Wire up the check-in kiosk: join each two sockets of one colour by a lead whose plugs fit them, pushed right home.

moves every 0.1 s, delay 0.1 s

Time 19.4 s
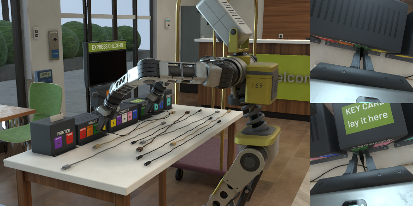C512 R487624784456587524548500588024e572559804 L435622692457587524548500588010e494547622

hold
R499501500500500500476
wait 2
R500500500
R499500500
R497501502
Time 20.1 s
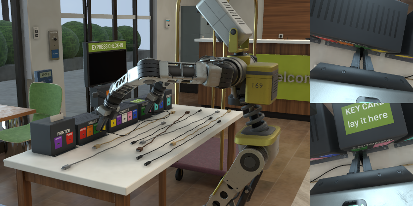C512 R486624785456586525548500588010e572559804 L435622692457587524548500588010e494547622

R494501503500500501500
R492502504501500503500
R491502505503500506500
R491503505504500507500
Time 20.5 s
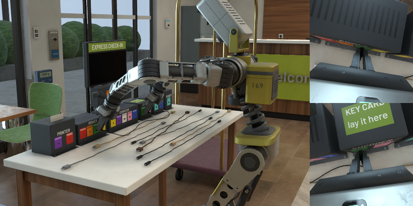C512 R486624785455586525549500587010e572559804 L435622692456587524548500588010e494547623

R492503505503500507500
R492502505501499503500
R492501505499499499500e495497497
R492500505497500494500e492494495
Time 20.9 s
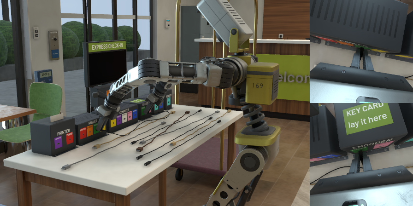C512 R486624785451583527548500588010e573560804 L435622692456587524548500588010e494547623

R492500504495500493500e490494494
R492500504497500497500e496499497
R492501504500500502500e499501499
R491501505502500505500
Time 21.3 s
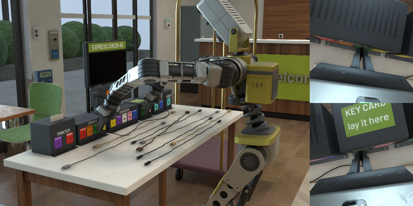C512 R486624785459588523548500588010e571558803 L435622692456587524548500588010e494546623

R490502505503500506500
hold
R490502506
hold
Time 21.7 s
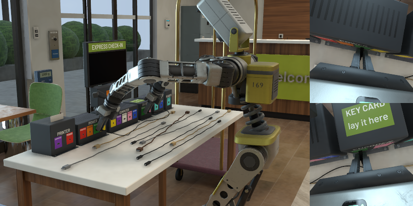C512 R486624785456586525548499587010e571558803 L435622692456587524548500588010e494546623

hold
R496501502500500501500 L500500500
R500500500500500500500 L501500500
R501500499 L501500499
R501500499
R501500499499500500500
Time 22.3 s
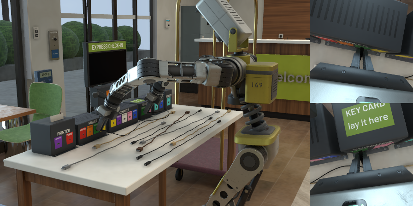C512 R486624785456587525548499587010e572558803 L435622692456587524548500588010e494546622

hold
hold
R501500499500500500514 L501501499500500500514
hold
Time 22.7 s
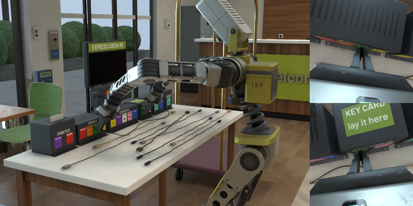C512 R486624785456587524548500587013e572558803 L435622692456587524548500588010e494546622

hold
L500500500
R501499500 L501499500
R504495498 L504495498
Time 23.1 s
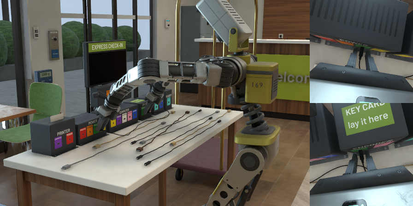C512 R486624785456587524548500587024e572558803 L435622691456587524548500588024e494546622

R507490496 L507490496
R513484493500502500500 L512484493500498500500
R517480493500505500497 L516479491500496500497
R518482498500510500500 L514482489500490500500
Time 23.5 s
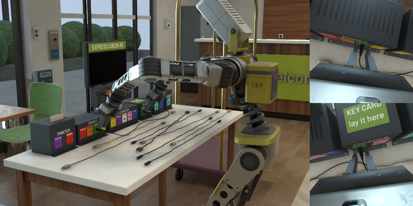C512 R490618782457586525550500586023e575555806 L439617689456587523546500589024e496543616

R517488505500515499500 L508488489500485500500
R516494512500517499500 L503495490500483500500e501492502
R515498517500518500500e504496503 L500499490500482500500
R515500519500518500500e504496503 L499501490500481500500
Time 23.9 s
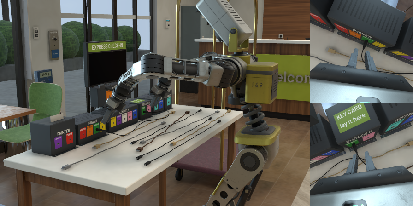C512 R497614785463587533566500575021e576554807 L442612685452586515529500596021e497540615

R515500519500519500500 L499502489500481499500
R516501519500519500500 L499502489500482499500
R515501518500518500500 L499501490500482500500
R515500519500518500500 L499500490500481500500
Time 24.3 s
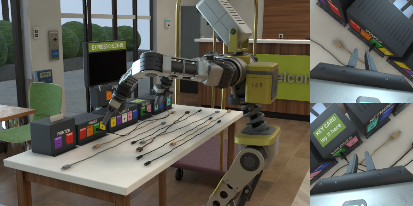C512 R504614793473587542584500553021e579553808 L442613680450587500500500600021e496540618

R515500519500519500500 L499500489500481500500
R515500519500519500500 L498501490500482500500
R515500519500518499500e503497502 L498501490499482500500
R516500519500518499500 L499501489499482500500
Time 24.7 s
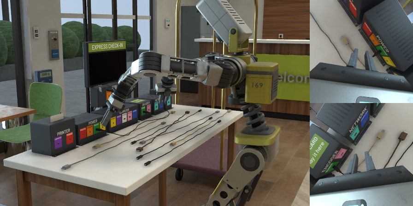C512 R511614803488587548597500524021e581554809 L441613675453587485469500595021e495540622

R515500519500519500500 L500501490500482500500
R515500519500519500500 L499501490500481500500
R515500519500518500500 L499501490500481500500
R516500519500518500500 L499500490500482500500
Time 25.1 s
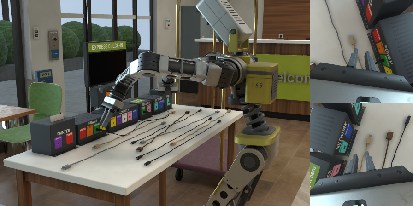C512 R517614810501587550600500499021e583554810 L441613671458587473446500584021e494541625

R515501518500518500500 L499501489500482500500
R513503518500518500500 L498505490500482500500
R511507518500518500500 L496511491500482500500
R507515516500518500500 L495519491500484500500
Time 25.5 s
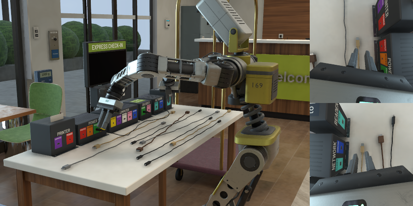C512 R524614818514587547596500471021e585555811 L440614666467587462424500566021e493542629

R501522514501516500500e488509494 L494524492500487500500
R498522511501510500500e488509494 L495521494500492500500
R498518508500505500500e492507496 L497514496500496500500
R500510504 L499507498
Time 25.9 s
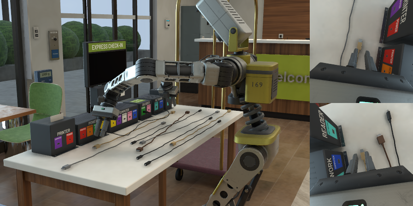C512 R525623825525587543586500450021e580560808 L438624663476587456413500549021e491549634

R500502501
R500500500500500500500 L500499500
hold
hold
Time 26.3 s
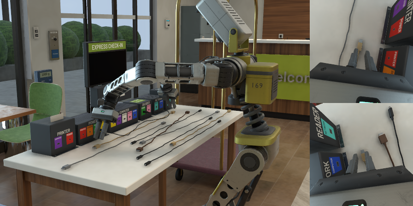C512 R525625826526587543586500449021e580560808 L438625662476587456412500548021e491549634

hold
R500504496500497500500 L499503494500501500500
R500509492500495500500 L498507489
R500513494 L499511488500501500500
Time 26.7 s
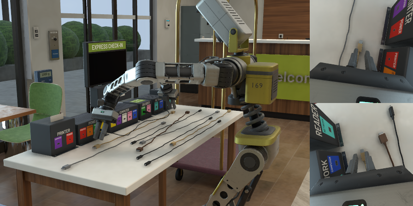C512 R525627824524587544588500452021e581561808 L437626660476587456413500549021e492550632

R500514497500498500500 L500514492
R500513499 L500514496
R499510499 L499511499
L500507500
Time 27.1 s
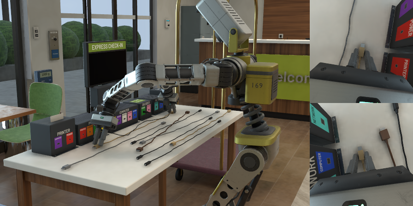C512 R525632823524587544589500454021e580563808 L437631658475587457413500549021e492552631

hold
L500501500
R500502500500500500479 L500501500500500500479
hold
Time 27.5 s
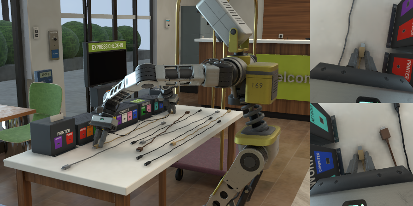C512 R525632823523587544589500453021e580564808 L437632658475587457413500549021e492553632

hold
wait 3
R501496499 L500495501
R501488498 L500487502
R501478498500497500500 L501477504500503500500e502484495
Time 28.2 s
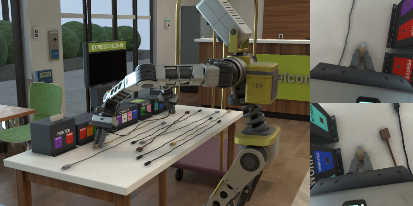C512 R525632823524587544589500454014e580563808 L437632658475587456413500550014e492552631

R501472497500494500500 L504469506500506500500
R501475497500490500500 L508465513500510500500
R500480498500486500500 L511465522500514500500
R500484500500484500500 L515467529500516500500
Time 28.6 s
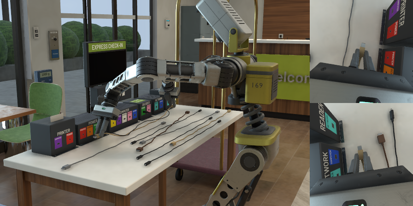C512 R525622822519587546593500462014e584559810 L439619661471587459418500557014e493545628

R500486501500484500500e514489506 L518472534500517500500
R500487500500483500500 L520478539500517500500
R500487500500483500500 L521483542500516500500
R500487501500484500500 L522489544500516499500
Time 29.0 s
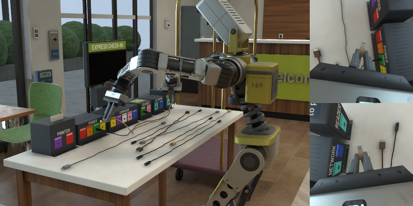C512 R525615822507587550599500486014e590554813 L447607676461586468435499576014e494537630

R500487501500484500500 L522493544500517499500
R499487500500483500500 L522497544500517500500e500493525
R499487500500483500500 L523499545500517500500
R500487501500484500500 L523501545500517500500
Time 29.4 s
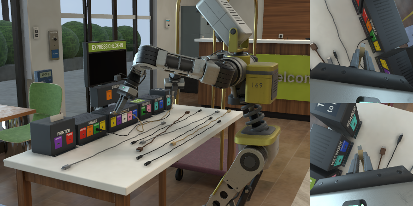C512 R525609822494587550599500512014e597552815 L456603696455587478457500590014e493534639

R500488502500484500500 L522504544500517500500
R498492502500483500500 L522506544500517500500
R498497502500483500500 L522507545501516500500
R498504503500484500500 L522507545501516500500
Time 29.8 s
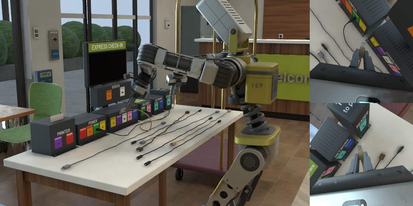C512 R525604822481587547593500537014e604551816 L466604715451587490482501598014e494535652

R498510502500484500500e513500501 L522508545500517500500
R499513502500483500500 L522510544500517500500
R499512502500483500500 L522511544501517500500
R499513501500483500500 L522511544501517500500
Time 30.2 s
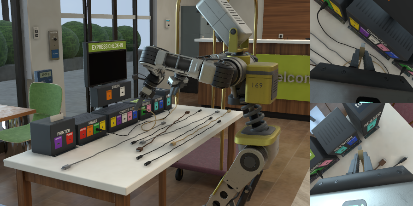C512 R524608823470586540580500560014e610551817 L476608735450587503507501600014e496538666

R499514501500484500500 L521512542500517500500
R498515503500484500500 L516514538500517500500
R495517504499484500500 L510516532500516500500
R492520505499486500500 L501519522501514500500
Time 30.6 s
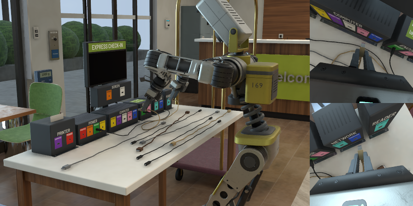C512 R523614824461586532563500578014e615553817 L485614754453587516533500595014e500543678

R490521506500489500500 L493520512501511500500
R491516504501493500500 L491517506500507500500
R494510503 L494511503
R497504501 L498505501
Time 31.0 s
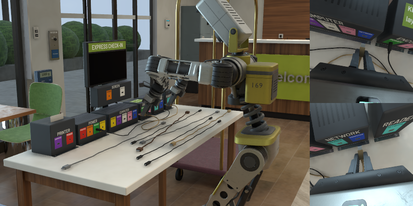C512 R519622826456587524549500587014e613556817 L483622761456587524548500588014e501549680

L499501500
R500500500
hold
hold
R495500503 L495500503
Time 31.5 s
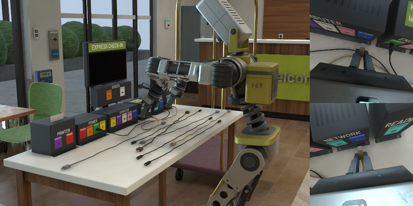C512 R518623827456587524548500588014e612556817 L482623761456587524548500588014e501550681

R490500506 L490500505
R489500506 L489500506
R491500505 L490500505
R493500504 L493500504501500501500
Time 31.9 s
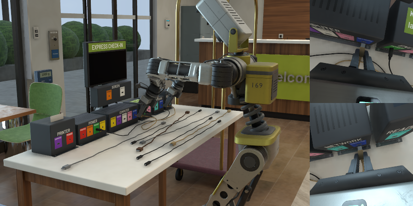C512 R514623829456587524548500588014e608557817 L478623763456587524548500588014e502551682

R495500503500500501500 L495500504
L496500503
R498500501
L498500501
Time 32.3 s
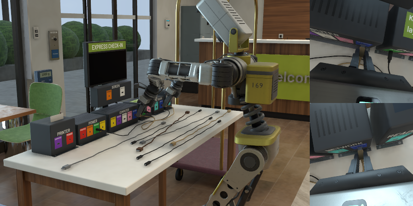C512 R513623830456586524548500588014e607557817 L477623764456586524548500588014e502552683

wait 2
R496500502 L496500502
R493500504e493496500 L493500504
R492500505 L491500505e503499505
R491501506501500501500e494500499 L490501506501500501500e503498504
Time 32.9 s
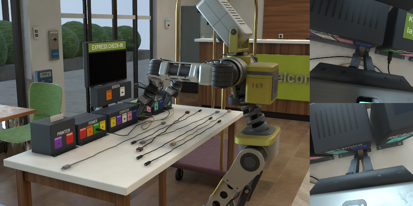C512 R512623830456586524548500588014e606556816 L476623764456587524548500588014e502553683

R489501507 L488501507502500503500e502502504
R489502506501500503500 L488501506
L489501506
hold
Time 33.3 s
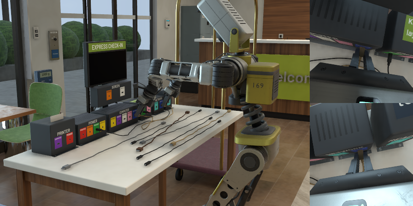C512 R511623831456586524548500587014e604556816 L475623765456586524548500588014e503553684

hold
R495501503501500501500 L495500503501500501500
R500500500500500500500 L500500500501500500500
R501500499 L501500500
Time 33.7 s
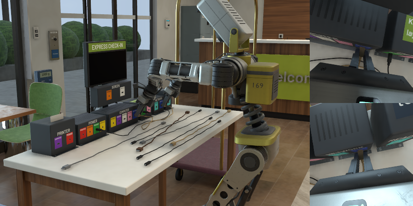C512 R511623831456586524548500588014e605556816 L475623765456586524548500588014e503552684

R500500499500500500500 L500500500500500500500
hold
L500500500
R500500500500500500513 L500500500500500500513
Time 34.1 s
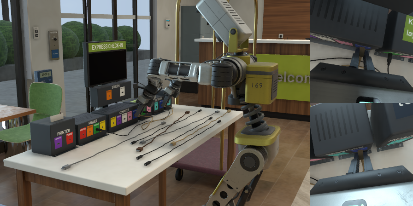C512 R511623831456587524548500587014e605556816 L475623765456586524548500588014e503552684

hold
hold
hold
R501499500 L501499499
R504495498 L504495498
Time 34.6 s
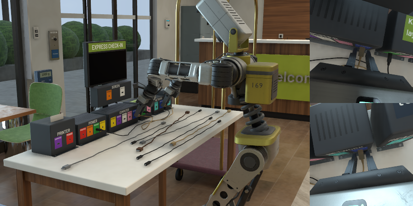C512 R512623831456587524548500587027e605556816 L475623765456586524548500588027e503552684

R507490496 L507490496
R512484493500501500500 L512483492500499500500
R516480490500503500496 L514479488500497500496
R513482486500506500500 L509482479500493500500
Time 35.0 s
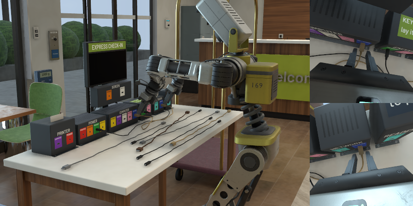C512 R516618828456587525550500587027e609555817 L479617762456586524547500588026e502548681

R507487484500510500500 L500488470500490500500
R501494481500512500500 L489495461500489500500
R498499479500512500500 L483499455500488499500
R496501479500512499500 L481501453500488499500
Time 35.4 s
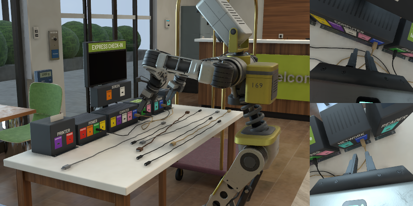C512 R518613821460586531562500578023e611553817 L478613748452586517533500594023e498542673

R496500479500512500500e480498499 L481501452499488500500
R496500478499512500500e481498497 L481501452499488500500
R497501479500512500500e480499497 L481500453500488500500
R497501479500512500500e477499495 L481501453500487500500
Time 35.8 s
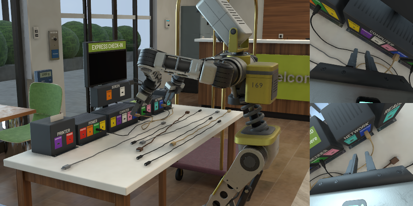C512 R517613811467587538576500565023e602553816 L470613727450586508516500599023e493539657

R496500479500512500500 L481500453499487500500
R496500479500512500500 L481500452499488500500
R496501478500512500500 L481500453500488500500
R496501478500512500500 L481501453500488500500
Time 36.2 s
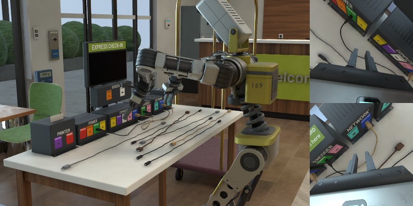C512 R515613802474586543586500550023e592553814 L462613705450586498496500600023e492538642

R497500479499512500500 L481500453500488500500e504499469
R497500479499512500500 L481500453500488500500e506497468
R497501479500512500500 L482500452500488500500
R496501479500512499500 L481501452499488500500
